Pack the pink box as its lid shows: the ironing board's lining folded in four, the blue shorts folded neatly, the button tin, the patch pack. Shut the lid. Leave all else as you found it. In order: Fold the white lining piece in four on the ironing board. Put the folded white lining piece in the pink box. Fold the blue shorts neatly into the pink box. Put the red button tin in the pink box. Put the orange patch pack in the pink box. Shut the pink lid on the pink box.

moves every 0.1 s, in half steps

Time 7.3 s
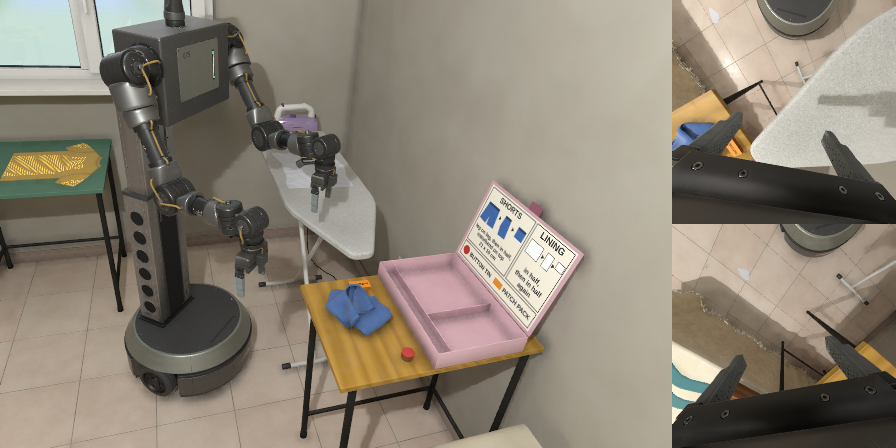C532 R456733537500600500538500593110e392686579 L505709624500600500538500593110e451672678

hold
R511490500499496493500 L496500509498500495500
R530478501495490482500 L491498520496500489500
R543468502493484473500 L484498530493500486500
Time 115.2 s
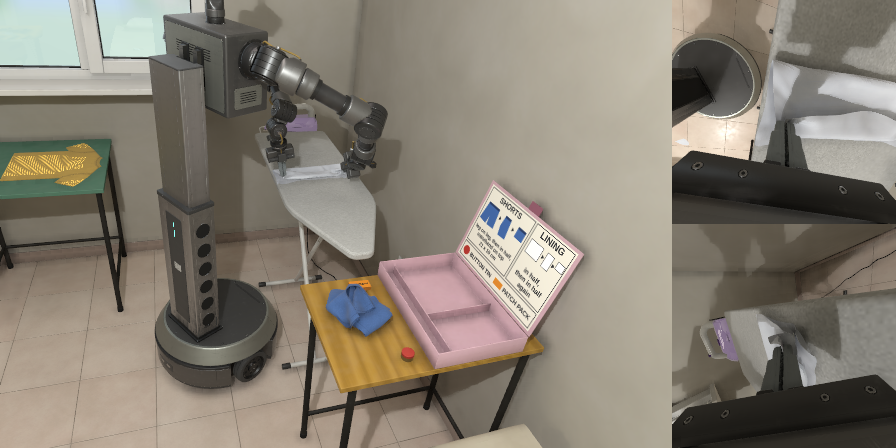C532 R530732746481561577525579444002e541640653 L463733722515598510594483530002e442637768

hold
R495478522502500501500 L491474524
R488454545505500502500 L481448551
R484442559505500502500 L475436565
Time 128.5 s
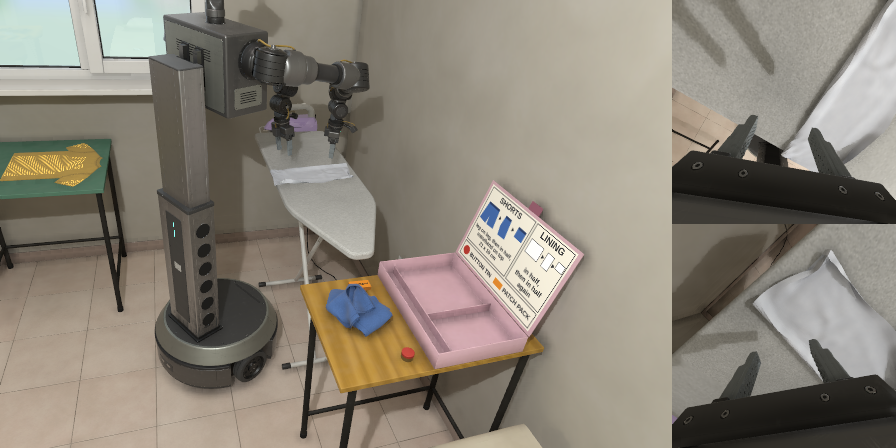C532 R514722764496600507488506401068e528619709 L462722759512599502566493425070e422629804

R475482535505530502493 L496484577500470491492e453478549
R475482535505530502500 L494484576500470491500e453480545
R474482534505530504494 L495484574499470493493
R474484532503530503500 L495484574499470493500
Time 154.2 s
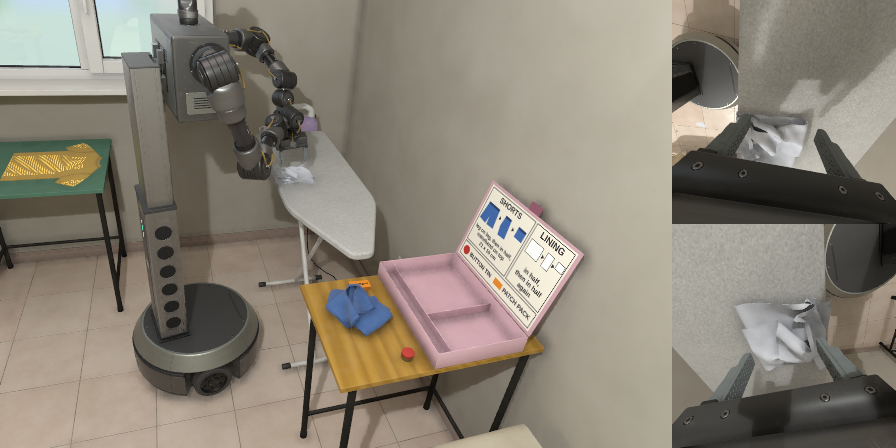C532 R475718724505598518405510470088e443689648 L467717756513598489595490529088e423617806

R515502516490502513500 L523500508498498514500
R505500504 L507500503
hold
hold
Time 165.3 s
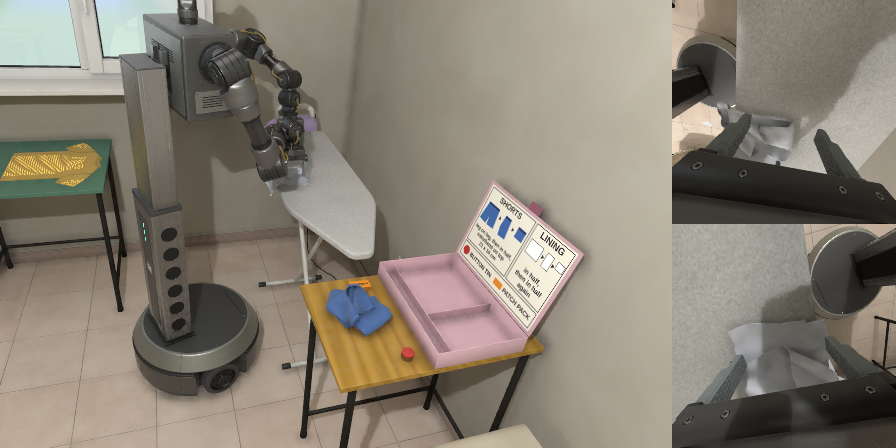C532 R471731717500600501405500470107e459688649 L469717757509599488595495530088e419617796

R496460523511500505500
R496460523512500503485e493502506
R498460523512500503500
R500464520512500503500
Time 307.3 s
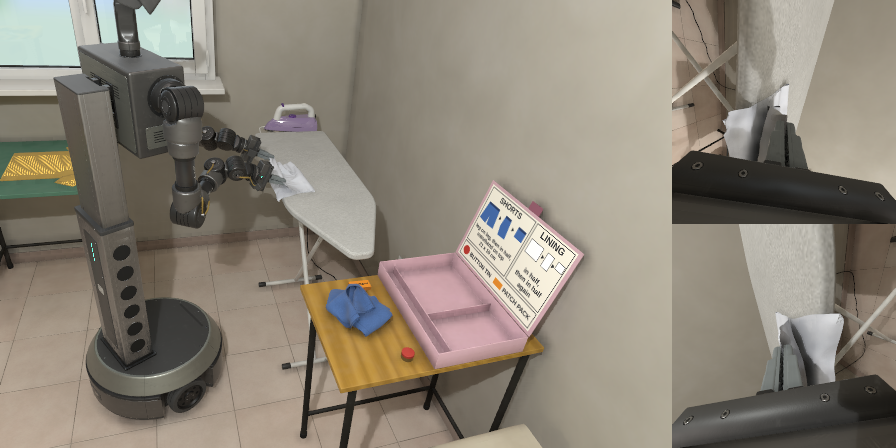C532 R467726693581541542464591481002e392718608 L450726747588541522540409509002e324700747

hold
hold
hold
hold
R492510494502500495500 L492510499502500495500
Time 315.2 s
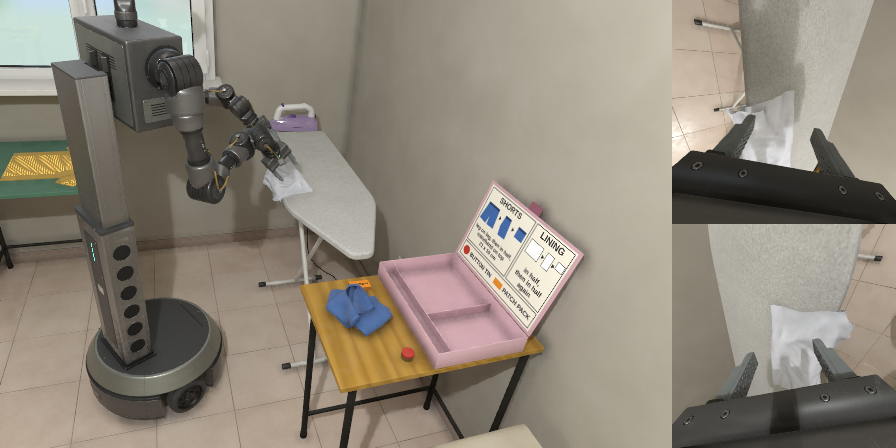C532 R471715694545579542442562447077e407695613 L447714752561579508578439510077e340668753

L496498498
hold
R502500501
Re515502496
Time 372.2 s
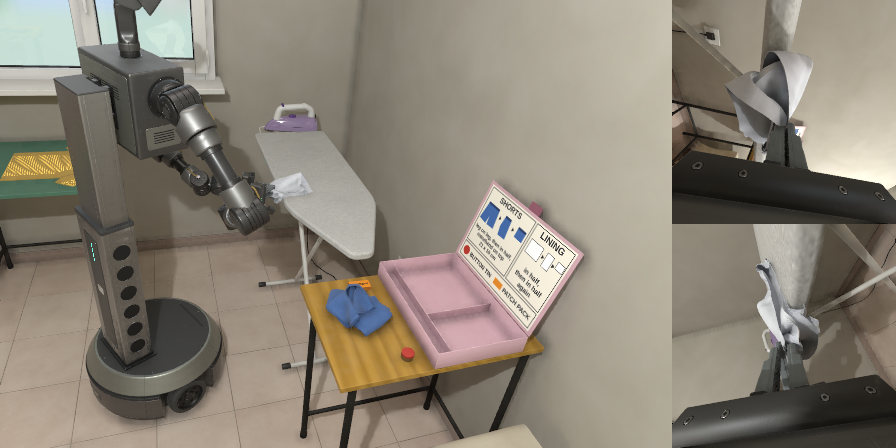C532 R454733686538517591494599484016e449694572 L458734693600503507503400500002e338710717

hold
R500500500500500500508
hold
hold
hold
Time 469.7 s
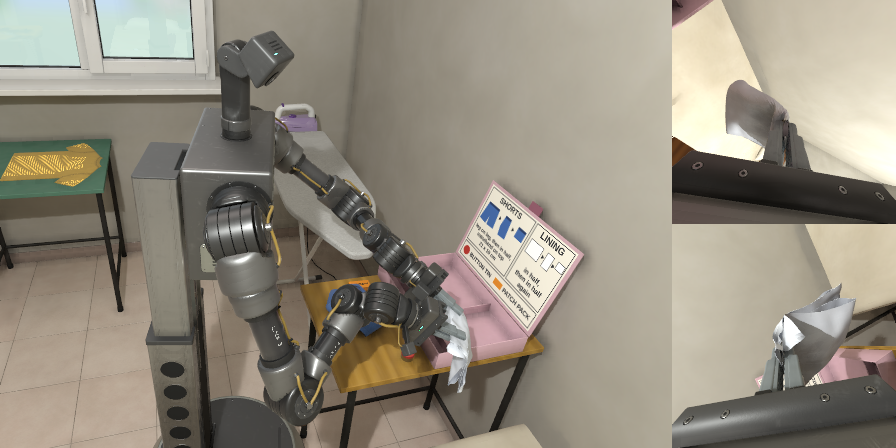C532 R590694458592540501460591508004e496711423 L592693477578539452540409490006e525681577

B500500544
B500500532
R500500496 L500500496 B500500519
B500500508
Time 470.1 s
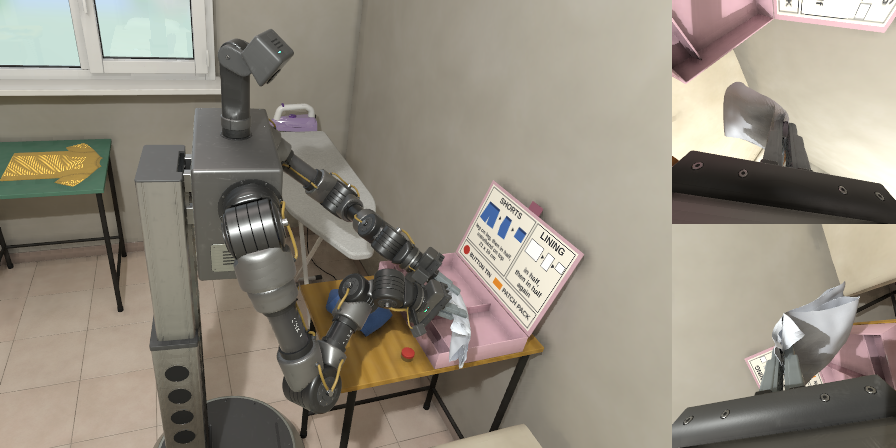C532 R594694474591540510460591504004e504711430 L594693493583539460541409494006e517681585

R498500495
L499500497
hold
hold
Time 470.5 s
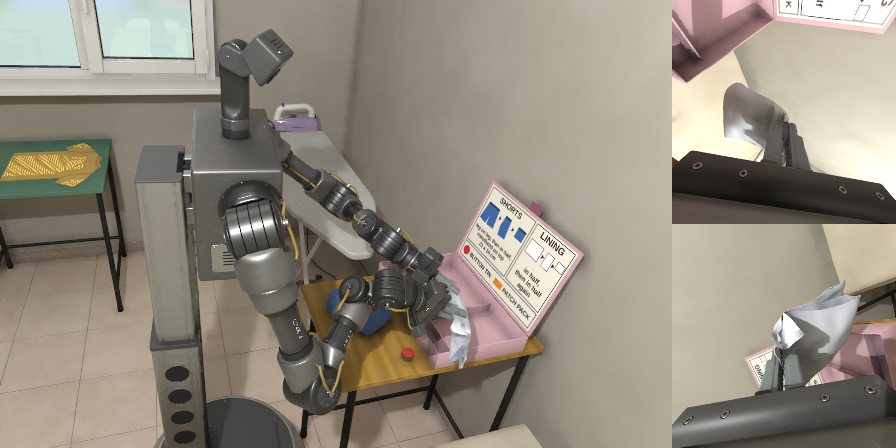C532 R594694474591540511460591504004e504711429 L594693492583539460540409494006e517681585

hold
R516500532500492500500 L510502531500492500500
R531502562500484500500 L521504560499484502500
R540504577499482502500 L527504576499482502500
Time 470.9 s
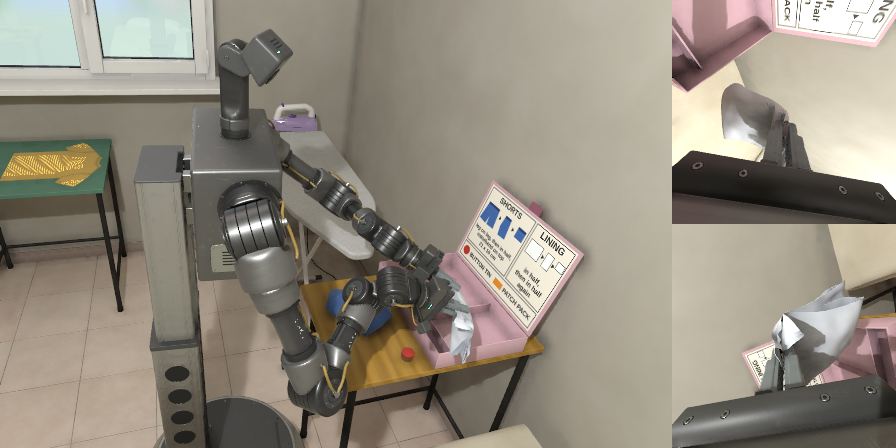C532 R597694480591539515460592502004e508709426 L596693498585540465541409496006e516681588

R538506581500480504500 L527504576499482502500
R535504582501480503500 L526504578501480503500
R532504578501480503500 L525504575501480503500
R532502578501478503500 L524504572499482502500
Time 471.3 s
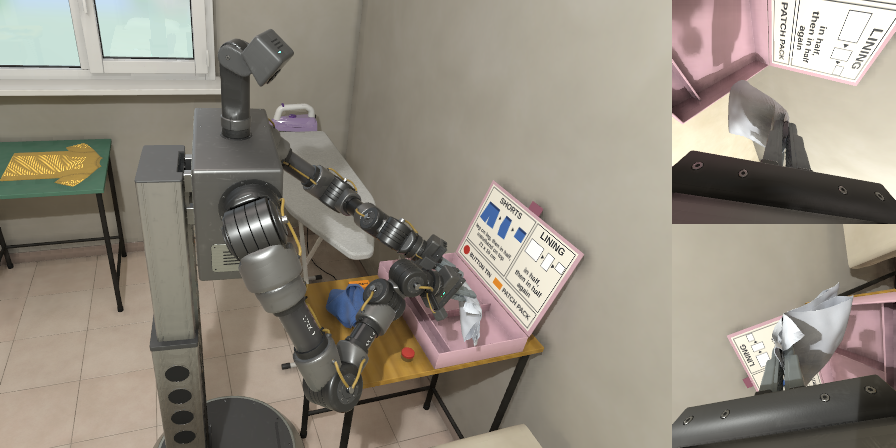C532 R606695496587541527458591496004e515706428 L602694515588541477543410502006e515681594

R533504577501480503500 L525504575499482502500
R534504579501480503500 L525504575502480501500
R537506578501480503500 L529506572502480501500
R549518557501484503500 L540518551498486504500
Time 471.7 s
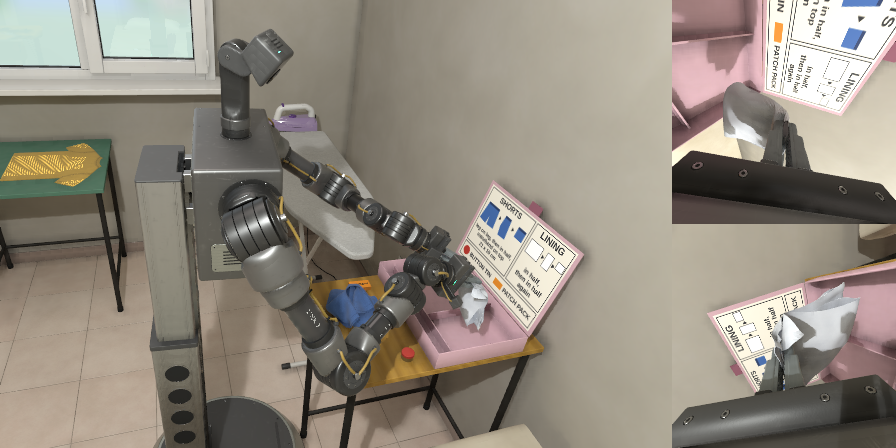C532 R614696512582543538457590490004e520704439 L607696530590542489543410508006e513680599

R560530536500488504500 L556530532498490505500
R568538524499490506500 L563538520499492506500
R571538523499492506500 L564540518499492506500
R570538525499492506500 L563540522499492506500
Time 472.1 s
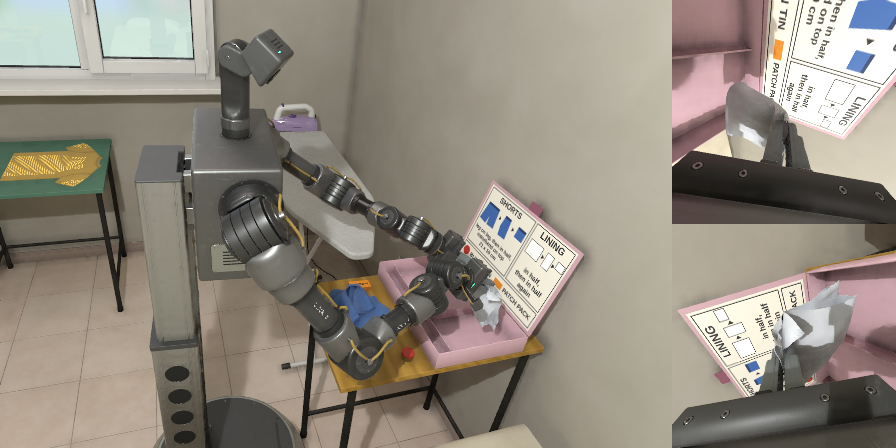C532 R627704519577546544455588487004e528699446 L620703536589546495546412512006e516680593

R564534524498492505500e542464539 L558536522498492505500
R539522516498494504500 L536520512
L512506503
L498498499
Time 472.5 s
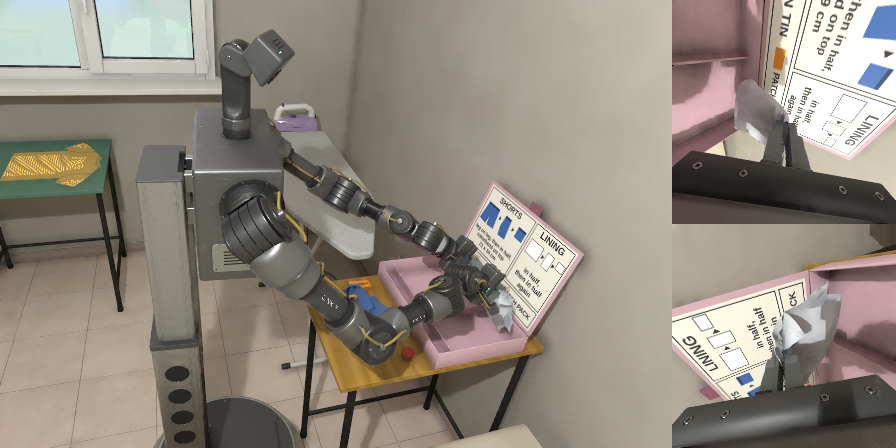C532 R636709522574549547453587484004e534694451 L629708539587548497548414514006e518678588

hold
hold
hold
R504500502
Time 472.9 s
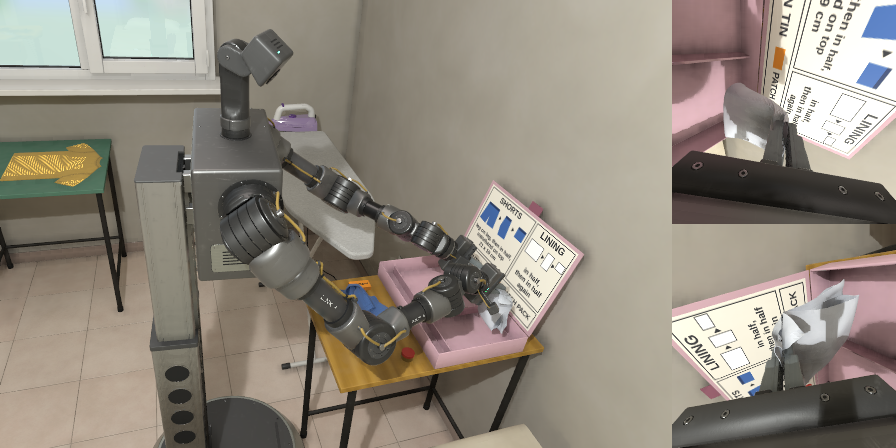C532 R636709522574549547453587484004e534694451 L628708539588548497548414514006e518678588

R504500502
hold
hold
hold
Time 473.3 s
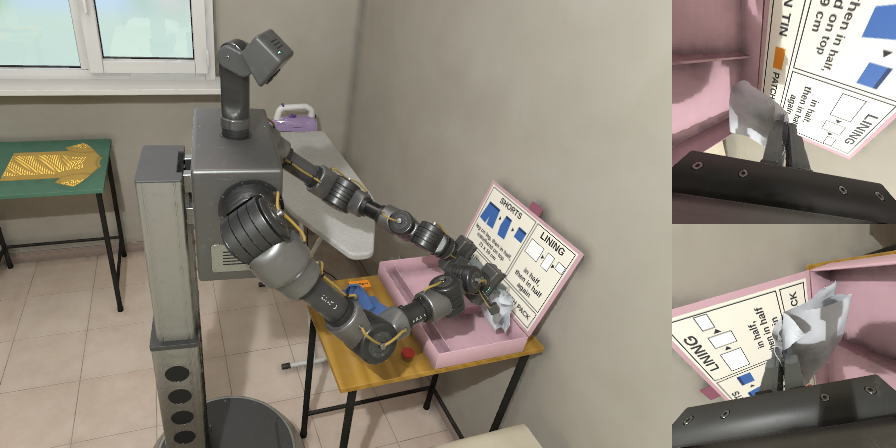C532 R637709522574549547453587484004e534694452 L628708539588548497548413514006e518678588

hold
hold
hold
hold
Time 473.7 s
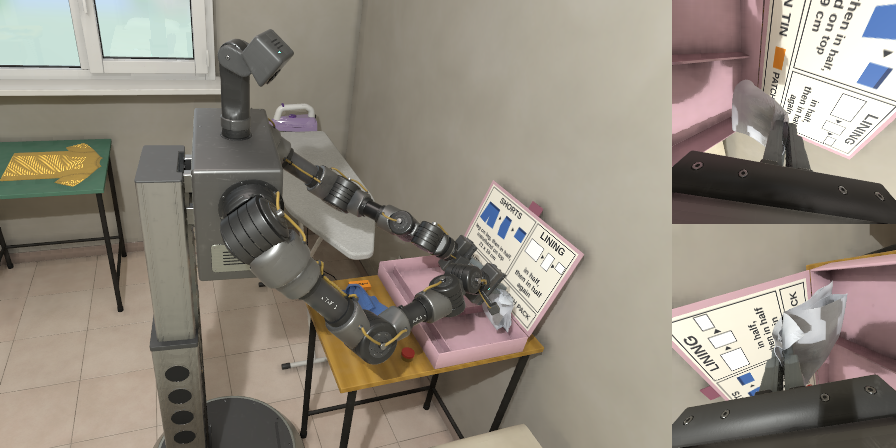C532 R637709522574549547453587484004e534694452 L628708539588548497548414514006e518678588

hold
hold
hold
hold
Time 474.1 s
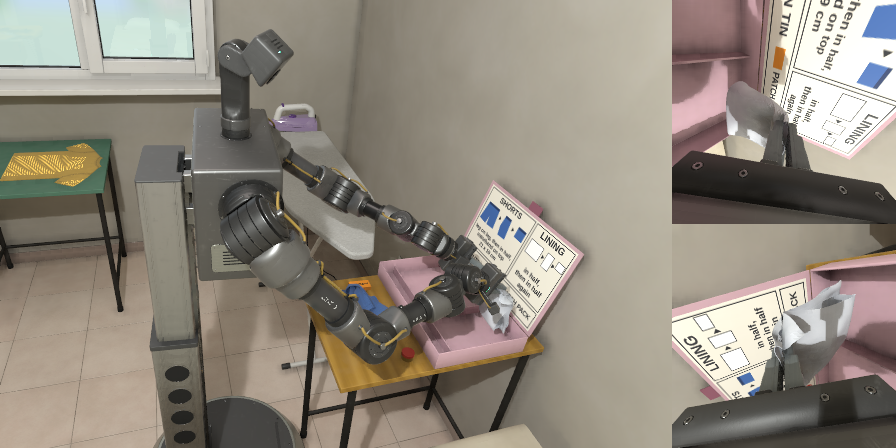C532 R637709522574549547453587484004e534694452 L628708539588548497548414514006e518678588

hold
hold
hold
hold
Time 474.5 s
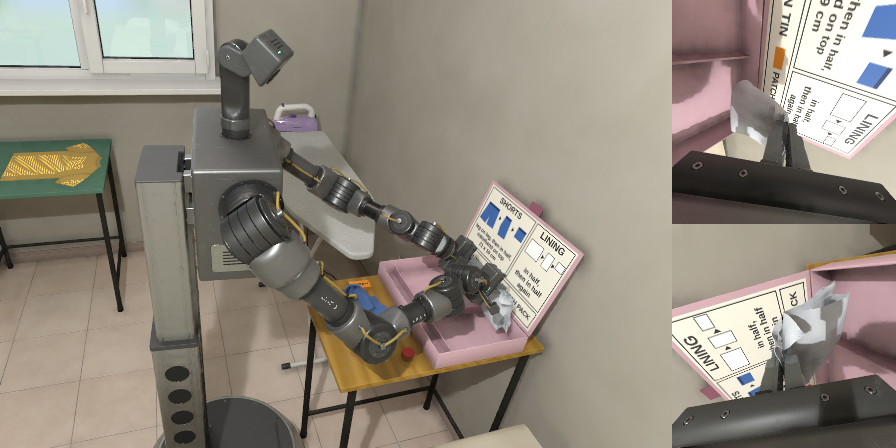C532 R637709522574549547453587484004e534694452 L628708539588548497548414514006e518678588

hold
hold
hold
R510510502500502500500 L512510503500502500500
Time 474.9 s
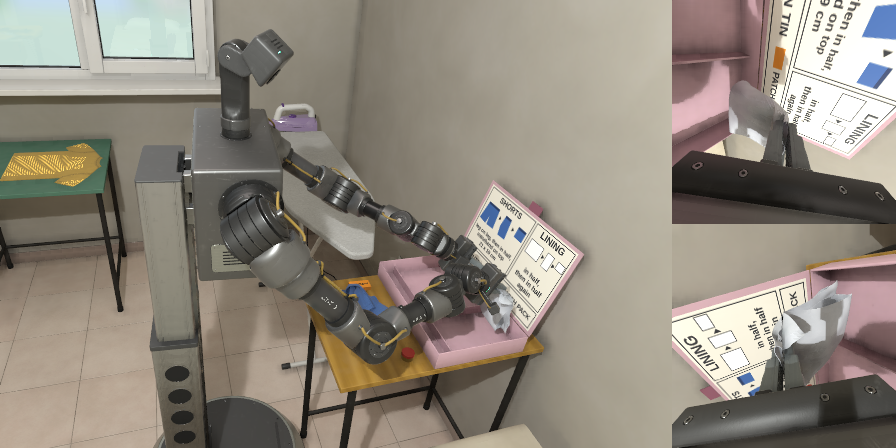C532 R637709522574549547453587484004e534694452 L628708539588548497548414514006e518678588

R522522505 L524522506
R527528508500502500500 L532528508500502500500
R529528509500504500500 L532528508500504500500
R527526508500504500500 L529526509
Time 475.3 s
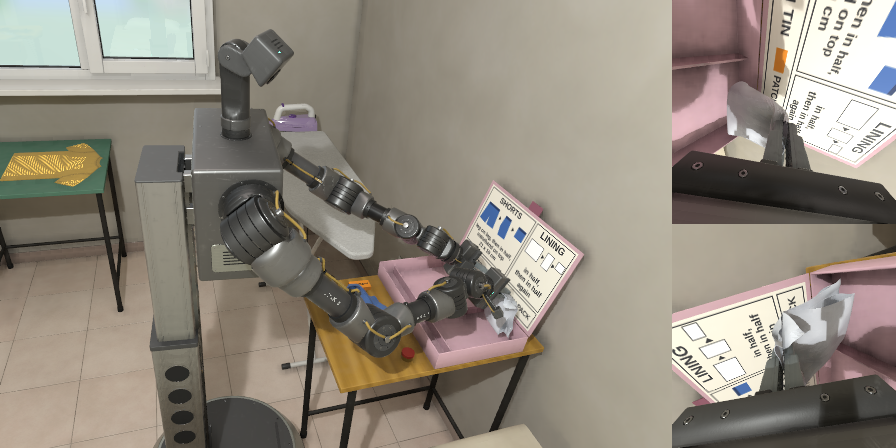C532 R642714524575549545453587485004e537691455 L634713540588548495548413513006e520676583

R524526506 L524526509502504501500
R516526503499502502500 L517526506
R508528501 L508528501499502502500
R503528499499502502500 L504528500498502504500
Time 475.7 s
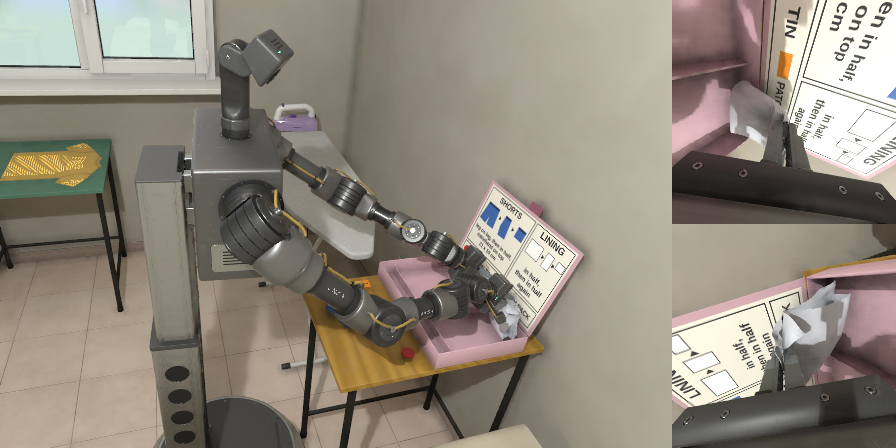C532 R646720524575549544452586486004e539688459 L638719541587549494549414512006e522675578

R500530500498502504500 L504528502
R501528503498502504500 L505528502498500504500
R501528503498502504500 L502528501498500504500
R495526498499502506500 L496526498499502506500
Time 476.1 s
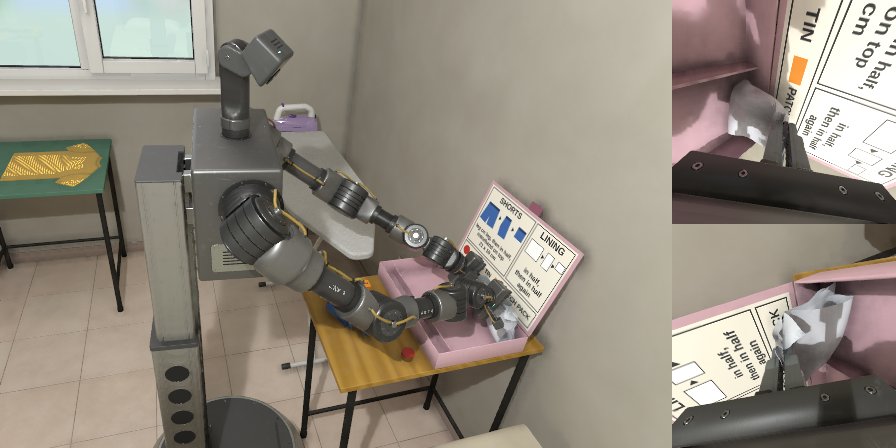C532 R646727525574552542449585486004e540686461 L639725542586551492552415513006e523674573

R489524495498500510500 L486524496498502510500
R485524495497500512500 L483522494497500512500
R483524494496500514500 L482522496496500514500
R483524494496500514500 L485522495496500514500
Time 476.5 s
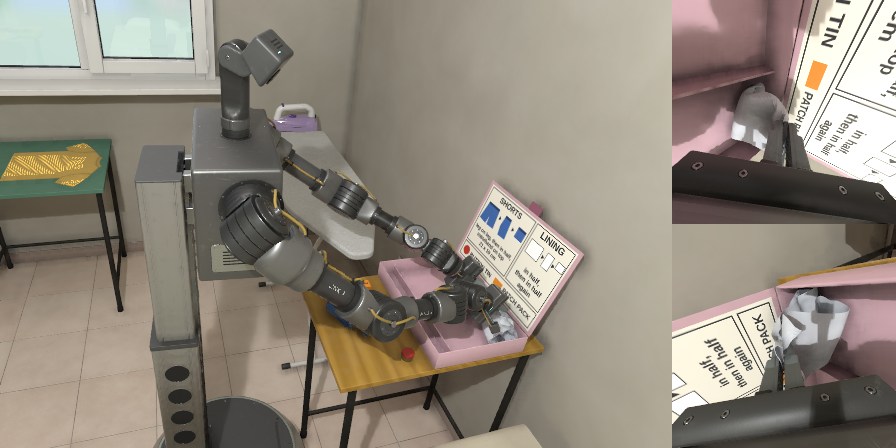C532 R643732524570558541443580484004e539687461 L636730541581558491558420514006e523674573

R484524493497500512500 L485524495497500512500
R481524494497500512500 L482524492499500513500
R477524492496500514500 L478524495498500514500
R475524493495500515500 L476522494496500514500
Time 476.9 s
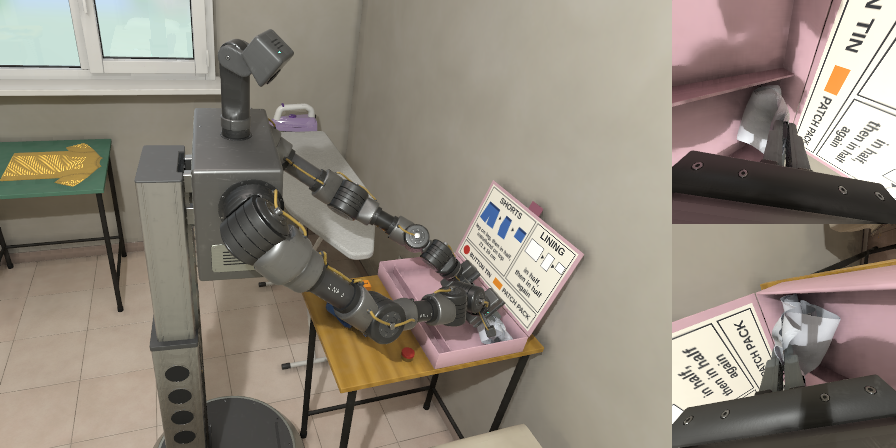C532 R639737522564565540435574482004e539687461 L632735539575565490566426515006e523674572

R475526493496500514500 L475524493496500514500
R476524494496500514500 L475524493496500514500
R476524491496500514500 L477522492495500515495
R475522493496500514500 L477522492495500515500
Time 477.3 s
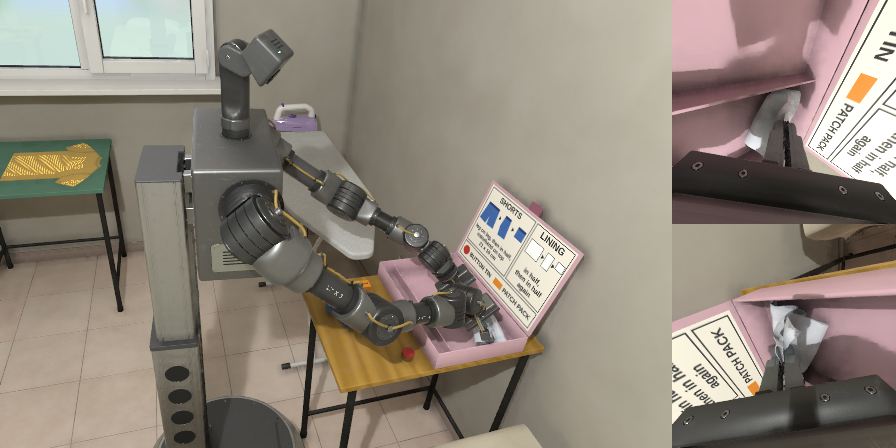C532 R634742521557573537428567480004e538689460 L627741538568572488573434518005e522675572

R473524492497500516500 L476522491495500515500
R473524492497500516500 L473524492497500516500
R473524492495500515500 L473522492497500516500
R473524492495500515500 L474522490497500516500
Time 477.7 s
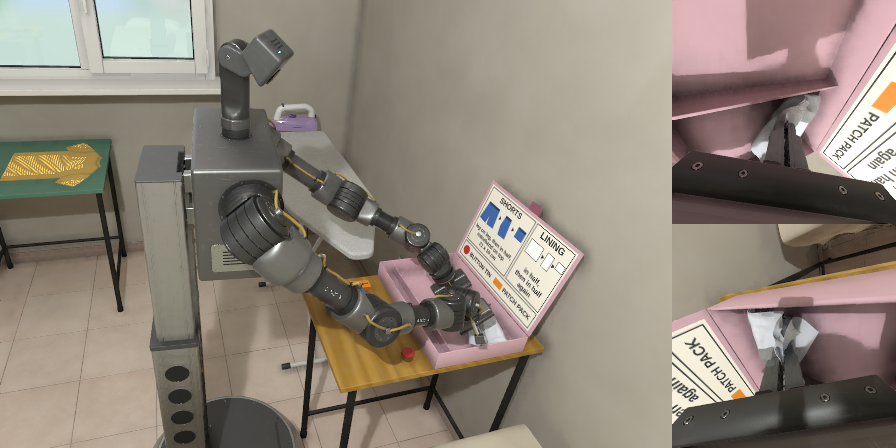C532 R628747519549580535421558479004e537689460 L622745536560579486580443520003e523674570

R474524490495500515500 L474522490495500515500
R476520491496500514500 L476518491496500514500
R477516492497500512500 L478516495498500510500
R478514495498500510500 L478514495498500510500
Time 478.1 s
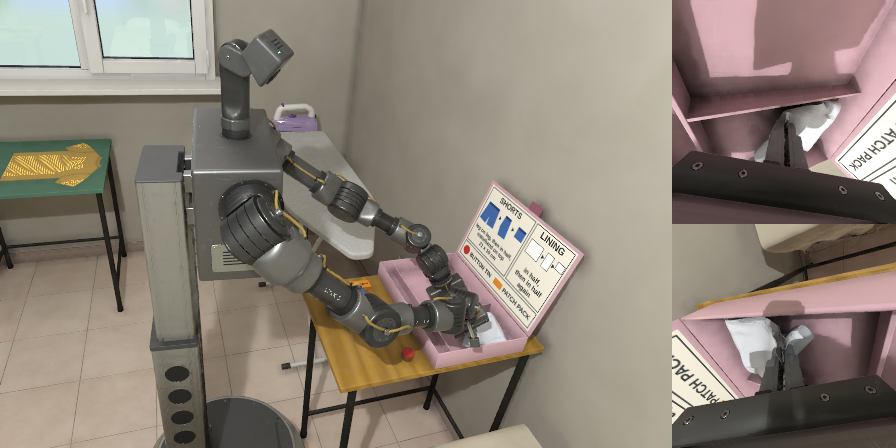C532 R623752517541585533416549477004e537690461 L617749535552584484585451521003e523674569

R479514493498500510500 L478514495498500510500
R479514493498498510500 L479512493498500510500
R479514493498500510500 L479512493498500510500
R479514493499500508500 L479512493498500510500
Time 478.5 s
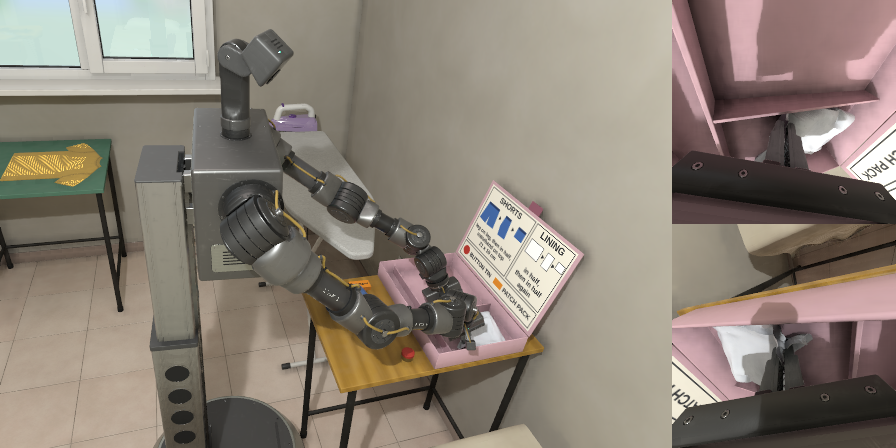C532 R619755516535588532413543476004e536690460 L612752533546587482588458522003e523674568

R480512495499500508500 L481512494497500507500
R485510495 L488508497498500505500
hold
hold
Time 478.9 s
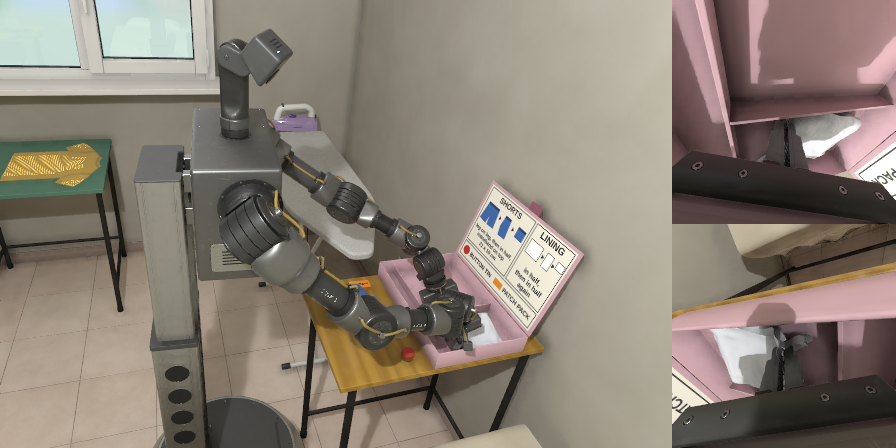C532 R616755515532589532412540476004e535691460 L610754533543588481589461522003e523674568

L500502500
hold
hold
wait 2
R495510498498500504504 L500500500499500502515
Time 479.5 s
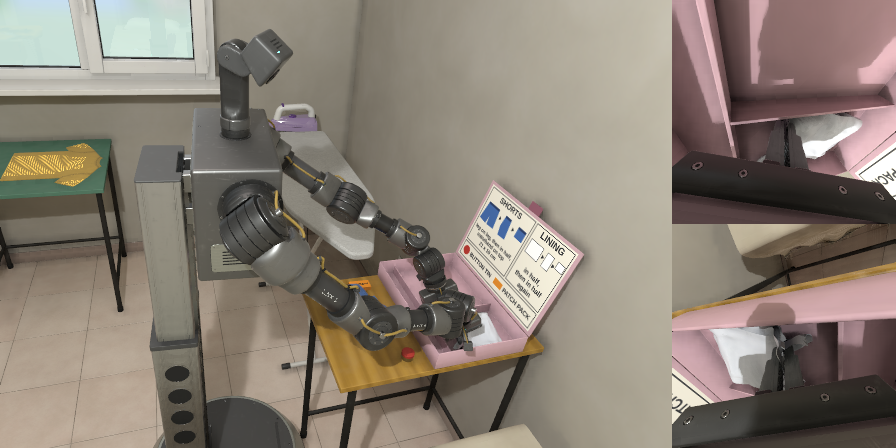C532 R616755515532589532411540476004e535691460 L610754532543588481590461522003e522674568

R493508497497500507509 L498498499500500504510
R493506497497500507500 L496496498499500506500
R493506497497500507514 L496498498499500508514
R493506497499500508500 L498498499497500507500
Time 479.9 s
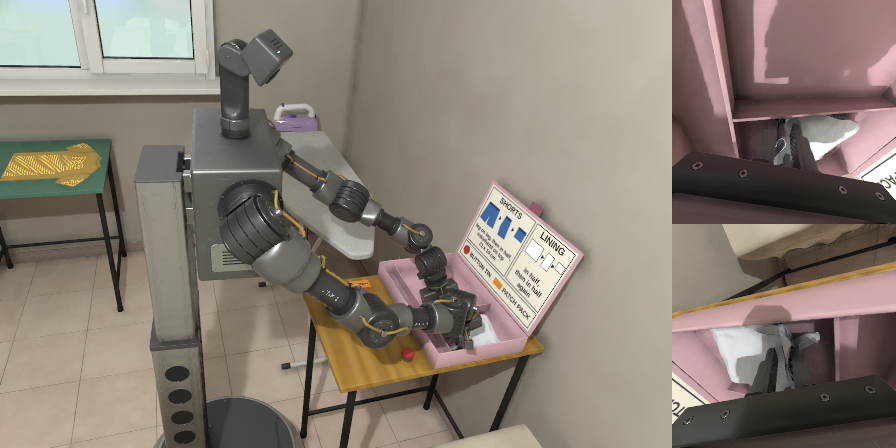C532 R615755515528591530410536476019e536690461 L609754532539590480591466523020e524672566

R492508499498500510506 L499496497498500505507e515472482
R492506499498500510500e503492512 L498496499499500506500e513472482
R490506498498500510507 L496496500499500508506e513472482
R488504497498500510500 L495496498498500510500e510476483
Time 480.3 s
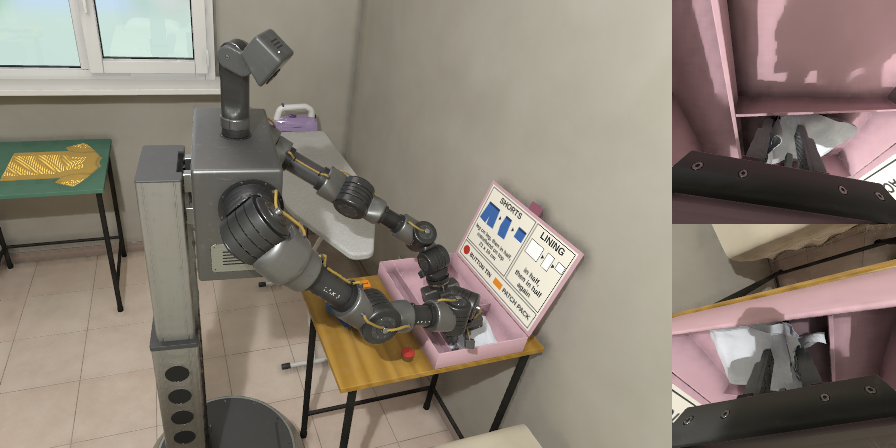C532 R614755515522593529408530476031e537688463 L608753532534592479593471523032e527666562

R488504497496500509507 L493496497498500510506
R490502498496500509500 L491498496498500510500
R490500498498500510500 L492496499499500508500
R495492498 L496490500e499506508
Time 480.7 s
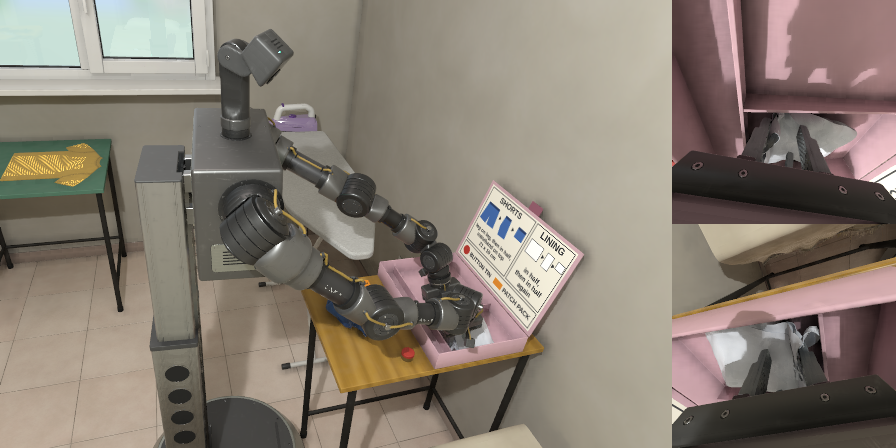C532 R612754514516595527406523475037e539686464 L607752531528593477594477523038e528663561

R496484498 L498482499499500502500e494514517
R498480499 L496482500e493518521
R497480501 L495480498e493518521
R497480501 L494482499e494516519
